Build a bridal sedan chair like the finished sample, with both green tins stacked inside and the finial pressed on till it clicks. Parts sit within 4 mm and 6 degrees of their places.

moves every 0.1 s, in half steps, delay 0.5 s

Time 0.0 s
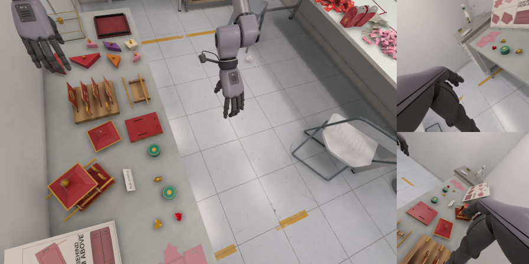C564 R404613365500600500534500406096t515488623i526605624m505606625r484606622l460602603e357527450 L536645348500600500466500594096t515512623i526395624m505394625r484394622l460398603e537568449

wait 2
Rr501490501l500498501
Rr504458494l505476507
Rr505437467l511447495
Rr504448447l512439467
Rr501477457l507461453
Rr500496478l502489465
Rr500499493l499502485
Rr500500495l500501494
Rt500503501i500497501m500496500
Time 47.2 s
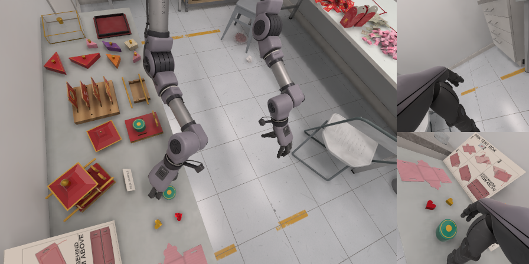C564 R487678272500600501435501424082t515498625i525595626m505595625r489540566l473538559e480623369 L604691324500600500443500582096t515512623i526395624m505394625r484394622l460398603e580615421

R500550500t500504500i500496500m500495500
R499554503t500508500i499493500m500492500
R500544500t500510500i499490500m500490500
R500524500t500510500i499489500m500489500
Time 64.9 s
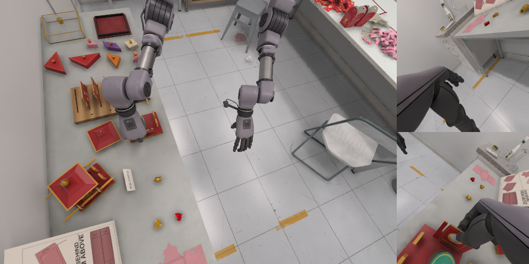C564 R458670326494597524534525409000t515537624i521551626m505552625r488542556l472540552e475608411 L560691332500600500492500600096t515512623i526395624m505394625r484394622l460398603e588615428

R491504524475500489500
R492506515485500492500
hold
hold
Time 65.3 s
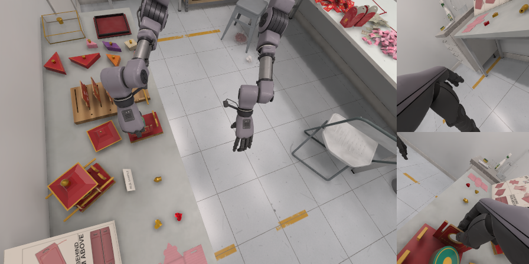C564 R457670330499600506535506407000t515537624i521552626m505552625r488542556l472540552e468615424 L560692332500600500492500600096t515512623i526395624m505394625r484394622l460398603e588615428

hold
R501504502
hold
Rt501509497i500494498m500497498r500501500l500501499
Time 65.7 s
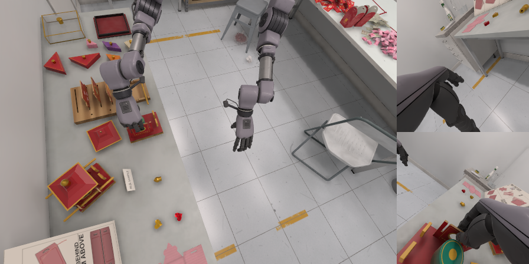C564 R455671333506600492535490407000t515537624i521552626m505552625r488542556l472540552e460619437 L560692332500600500492500600096t515512623i526395624m505394625r484394622l460398603e588615428

R501502502t500503499i500498499m500499499r500501500l500500499
R501500502t500499500i500501500m500501500r500499500l500499500
Rr500499500l500499501
Rt500499500i500501500m500501500
Rt500499500i500501500m500501500
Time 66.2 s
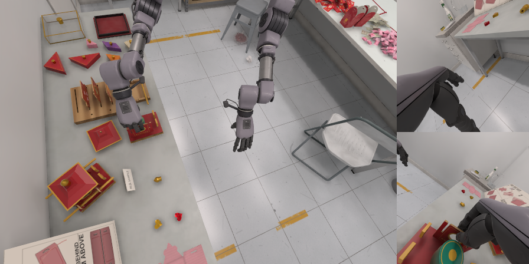C564 R455671333506599492535490407000t515537624i521552626m505552625r488542556l472540552e460619437 L560691332500600500492500600096t515512623i526395624m505394625r484394622l460398603e588615428

Rt500497500i500503500m500503500
Rt500494500i501508500m500507500r500499503l500500502
R500496500t500491500i501512500m500510500r500499505l500499504
R496476501500502500500t500490500i501513499m500512500r500499507l500499505
R492456507500508500500t500494500m500508500r500499506l500499505
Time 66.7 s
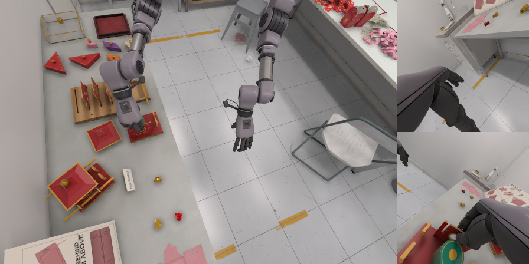C564 R455671333506600492535491407003t515535625i521553626m505554625r488542556l472539552e460619437 L560691332500600500492500600096t515512623i526395624m505394625r484394622l460398603e588615428

R476456518502520499500r500499505
R462470531504530499500t500501500i500501500
R455484537504534499500l500500501
R455488537504536499500
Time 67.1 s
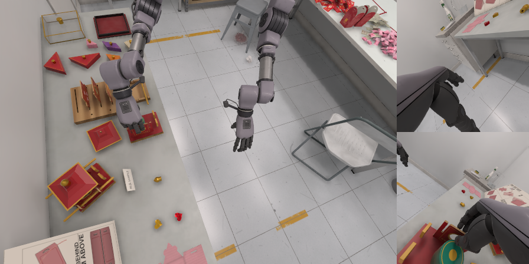C564 R455670333506600492535491407019t515528625i522562626m505562625r488541560l473539555e460619437 L560691332500600500492500600096t515512623i526395624m505394625r484394622l460398603e588615428

R455494535504536499500
R455498535504536499500
R455500537504536499500
R455500537502536499500
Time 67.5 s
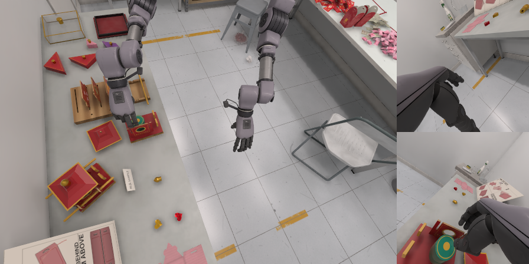C564 R449662338505600493519492402029t515525625i522569625m505568625r489540566l473538559e454618443 L560691332500600500492500600096t515512623i526395624m505394625r484394622l460398603e588615428

R455500537502536499500
R455500537504536501500
R455500537504536501500
R455500535502536499500
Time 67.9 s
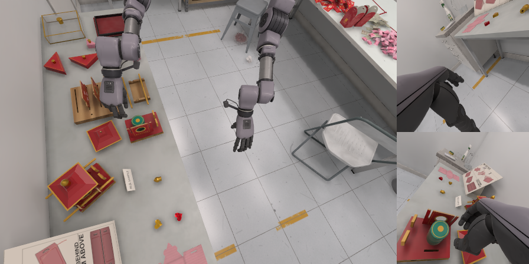C564 R439661347504600494489495401028t515526625i522568625m505568625r489540566l473538559e446616455 L560691332500600500492500600096t515512623i526395624m505394625r484394622l460398603e588615428

R453500538504538501500
R455500537504536501500
R455502535503536501500
R455504537503536501500
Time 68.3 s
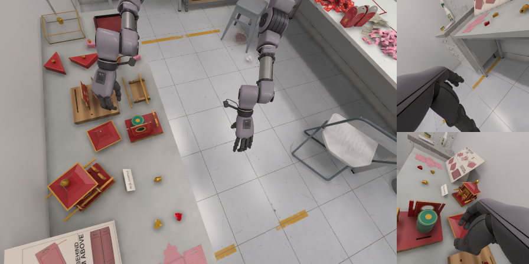C564 R430661354503600496466497406028t515526625i522568625m505568625r489540566l473538559e442614461 L560691332500600500492500600096t515512623i526395624m505394625r484394622l460398603e588615428

R455504537503536501500
R455504537503536501500
R455506537503536501500
R455508537503536501500
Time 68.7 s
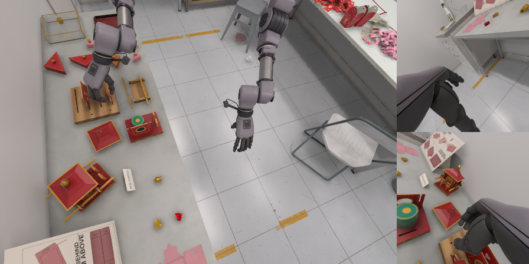C564 R420661362502600497442499419028t515526625i522568625m505568625r489540566l473538559e437610466 L560691332500600500492500600096t515512623i526395624m505394625r484394622l460398603e588615428

R455508537503536501500
R458508534503534501500
R465506528502528499500
R475504521502520499500
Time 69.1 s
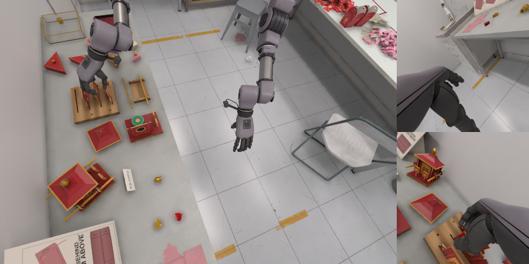C564 R409662371501600498420499440028t515526625i522568625m505568625r489540566l473538559e433606470 L560691332500600500492500600096t515512623i526395624m505394625r484394622l460398603e588615428

R487502511503512501500
hold
R502500499500500500500
R500500500
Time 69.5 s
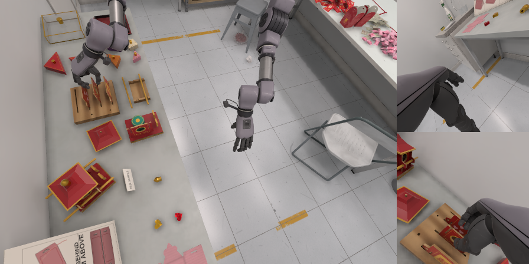C564 R401664379500600499408500461028t515526625i522568625m505568625r489540566l473538559e430603471 L560691332500600500492500600096t515512623i526395624m505394625r484394622l460398603e588615428

hold
hold
hold
R500516500t500504500i500497500m500497500
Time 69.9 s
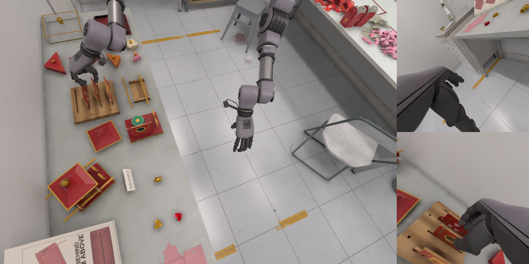C564 R399664380500600500406500466028t515526625i522568625m505568625r489540566l473538559e431603471 L560691332500600500492500600096t515512623i526395624m505394625r484394622l460398603e588615428

R500532500t500506500i500496500m500495500
R501538502i500496500
R501532502t500505500i500496500m500495500
R500518500t500505500i500496500m500495500
Rt500505500i500496500m500495500
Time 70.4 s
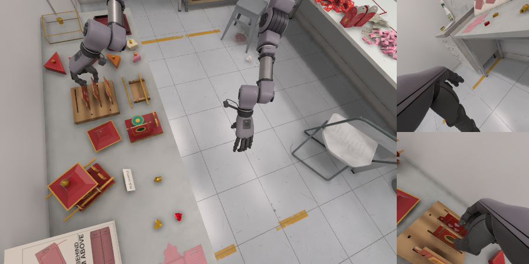C564 R399665380500600500406500466027t515526625i522568625m505568625r489540566l473538559e431604471 L560691332500600500492500600096t515512623i526395624m505394625r484394622l460398603e588615428

Rt500505500i500496500m500495500
Rt500505500i500496500m500495500
Rt500505500i500495500m500495500
Rt500505500i500495500m500495500
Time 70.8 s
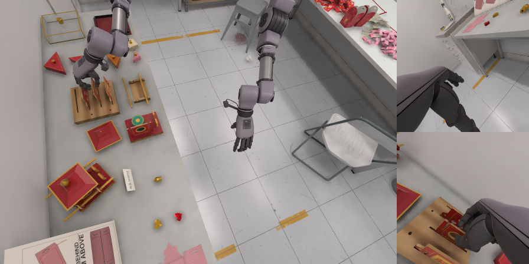C564 R399671380500600500406500466014t515533625i522563625m505561625r489540566l473538559e436609470 L560691332500600500492500600096t515512623i526395624m505394625r484394622l460398603e588615428

Rt500501500i500495500m500499500
R500498500i500495500m500500499
R498478501500498500500t501506498i500499499m500497498
R497456497500494500500t501511497i500498499m500494498r500501499l500500499
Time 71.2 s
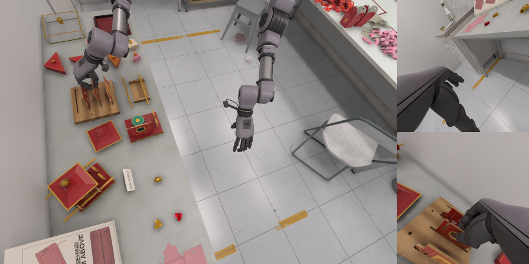C564 R399671380500600500406500466004t515538625i521558625m505556625r489540566l473538559e436609470 L560691332500600500492500600096t515512623i526395624m505394625r484394622l460398603e588615428

R493458490497484499500t502516495i500496498m500493498r500500497l500500497
R492474482493472498500i500494498
R500484479493464498500t501513495m500494497r500500497
R508488479494462500500i499493497r500500497l500500498
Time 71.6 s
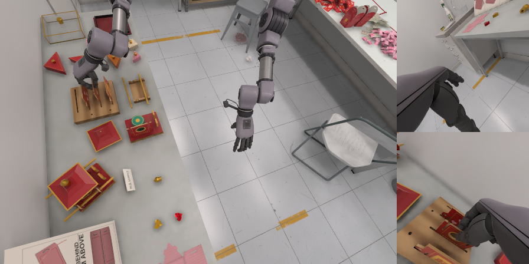C564 R399671380500600500406500466002t514538625i521554626m505555626r489540566l473538559e436609470 L560691332500600500492500600096t515512623i526395624m505394625r484394622l460398603e588615428

R521494479492462501500l500500498
R530498482491464499500r500500497l500500498
R536500482491464499500m500494497l500501498
R536500482492464501500r500501497l500501498
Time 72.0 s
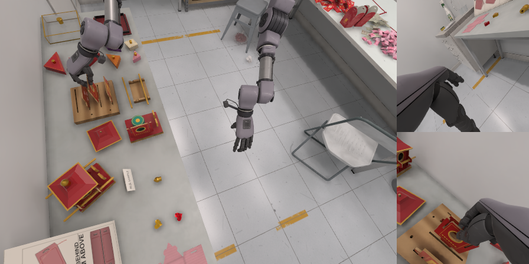C564 R398663377501600497414499449000t515541625i521556626m505554626r489540563l473538556e426598472 L560692332500600500492500600096t515512623i526395624m505394625r484394622l460398603e588615428

R538500481492462501500
R538500481492464501500r500501498l500501498
R536500482490464501500
R536500482490464501500
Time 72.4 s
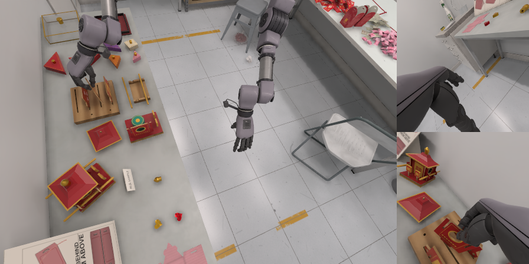C564 R403662373502600492429496430000t515540625i521555625m505554626r489540560l473538554e424594474 L560691332500600500492500600096t515512623i526395624m505394625r484394622l460398603e588615428

R536500482492464502500r500501499l500501499
R539500479490462503500
R540502481490464503500
R543504484490464503500
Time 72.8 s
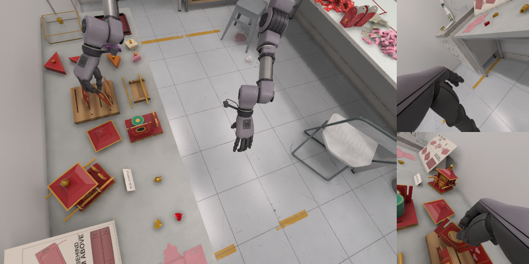C564 R411662369504599487450491414000t515540625i521555625m505554626r488541557l472539552e424594476 L560691332500600500492500600096t515512623i526395624m505394625r484394622l460398603e588615428

R549506482491464505500
R551510484489464506500
R555512482489464506500
R556512484491464505500
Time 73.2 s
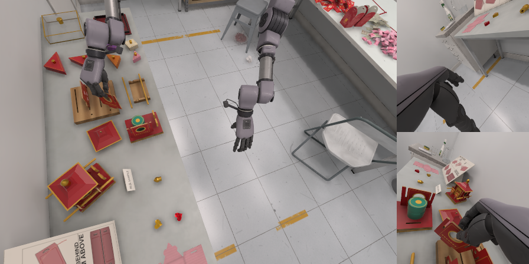C564 R420662364506598481479483404000t515540625i521555625m505554626r488542556l472540551e426597475 L560691332500600500492500600096t515512623i526395624m505394625r484394622l460398603e588615428

R560512483489464506500
R558512484490466507500
R547512489494472506500
R531508492495482504500
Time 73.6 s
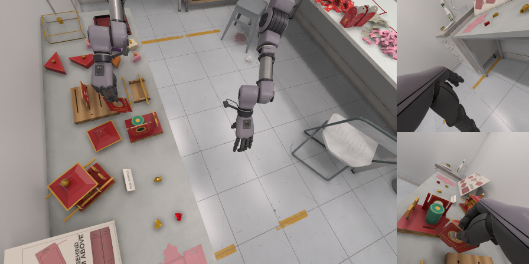C564 R430664361508597477503476403000t515540625i521555625m505554626r488542556l472540551e429601474 L560691332500600500492500600096t515512623i526395624m505394625r484394622l460398603e588615428

R513504496496490501500
R508502499498494501500
hold
R502500499
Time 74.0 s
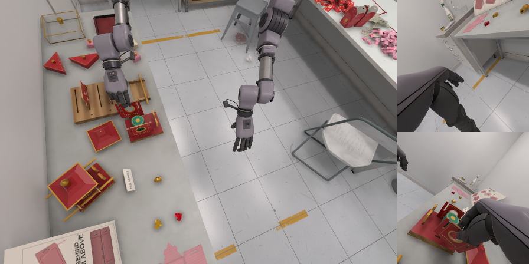C564 R442667357510595472528470409000t515540625i521555625m505554626r488542556l472540551e434607471 L560692332500600500492500600096t515512623i526395624m505394625r484394622l460398603e588615428

hold
hold
hold
R501500502496492501500
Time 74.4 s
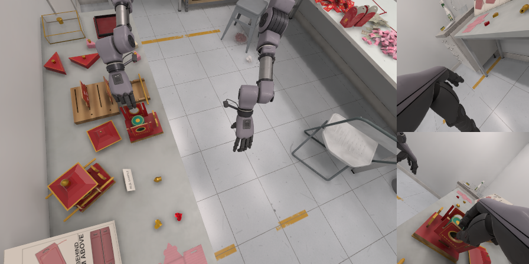C564 R446667356511595470535469412000t515540625i521555625m505554626r488542556l472540551e436609470 L560691332500600500492500600096t515512623i526395624m505394625r484394622l460398603e588615428

R501500502493486504500
R499500503491486505500
R501500502490488503500t501512496m500493496r500501500
R501506502
R499510503498498501500
R499508504
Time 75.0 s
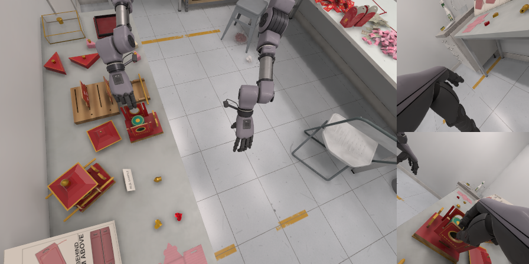C564 R446668356511595470537468413000t515540625i521555625m505554626r488542556l472540551e435608469 L560691332500600500492500600096t515512623i526395624m505394625r484394622l460398603e588615428

R499506504
R498504507
R496504508
hold
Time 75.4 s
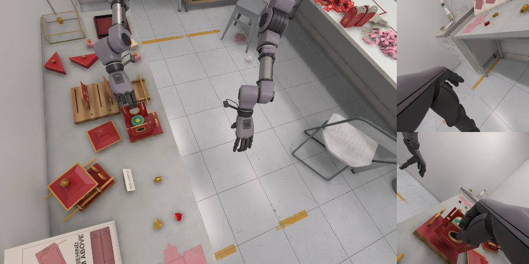C564 R446668356511593465545464418000t515540625i521555625m505553625r488543556l472540551e434607469 L560691332500600500492500600096t515512623i526395624m505394625r484394622l460398603e588615428

R498502501
R500502500
hold
hold
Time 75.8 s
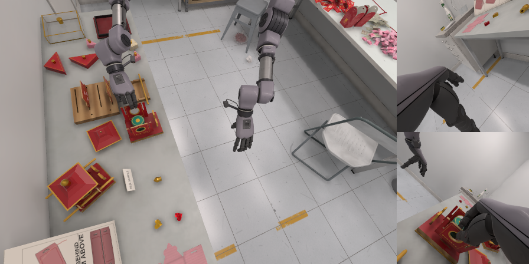C564 R446670358511593465545464418000t515540625i521555625m505553625r488543556l472540551e433606470 L560691332500600500492500600096t515512623i526395624m505394625r484394622l460398603e588615428

hold
R506498487514498506500
R511496475529498512500
R514496470531500511500
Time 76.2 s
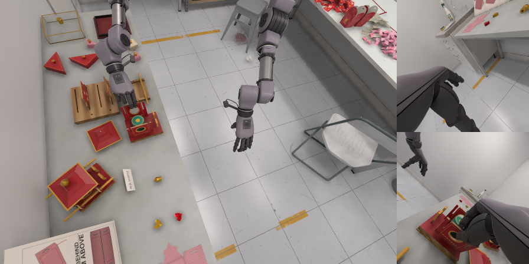C564 R445670358511593465545464418000t515540625i521555625m505553625r488543556l472540551e433606470 L560691332500600500492500600096t515512623i526395624m505394625r484394622l460398603e588615428

R510500474529500512500
R509502476527500512500
R509502476525500511500
R506502486
R503502495505500503500
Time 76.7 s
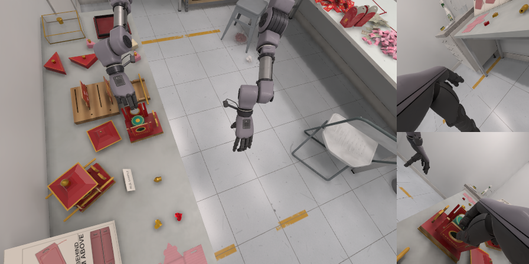C564 R446670356508596475547474416000t515540625i521555625m505553625r488543556l472540551e437610466 L560692332500600500492500600096t515512623i526395624m505394625r484394622l460398603e588615428

hold
R500502500
hold
hold
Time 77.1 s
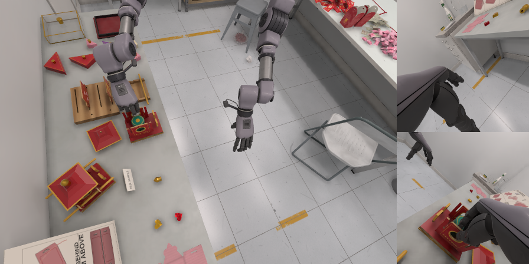C564 R448670351500600496548497412000t515540625i521555625m505553625r488543556l472540551e447616453 L560691332500600500492500600096t515512623i526395624m505394625r484394622l460398603e588615428

hold
hold
hold
hold
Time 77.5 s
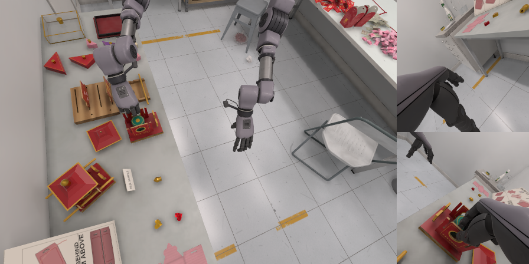C564 R448671351499600497548498412000t515540625i521555625m505553625r488543556l472540551e447616452 L560691332500600500492500600096t515512623i526395624m505394625r484394622l460398603e588615428

hold
Rt500506498i500497499m500497499
R498500501t500499500i500499500m500499500
Ri500501500m500501500
R500500500
Rt500500499i500502500m500501500
Rt500499500m500502500
R500498500t500495500i500505500m500505500
R500494500t500492500i501508500m500509500r500498504l500499504
R497476503500504500500t500490500i501511500m500511500r500499505
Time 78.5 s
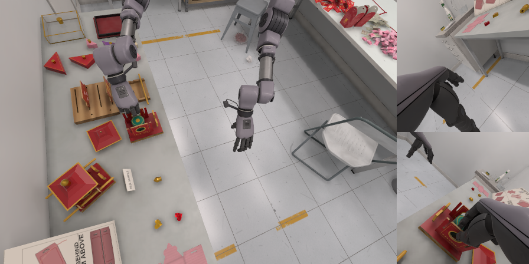C564 R448671351499600497548498412002t515538625i521556625m505554625r488543556l472540551e447616452 L560691332500600500492500600096t515512623i526395624m505394625r484394622l460398603e588615428

R492458507500510500500t500491500i501509500m500509500r500499505l500499504
R482462516500522500500i500504500r500499506l500499504
R476478522499532498500l500499504
R473488528501538497500r500499504l500499504
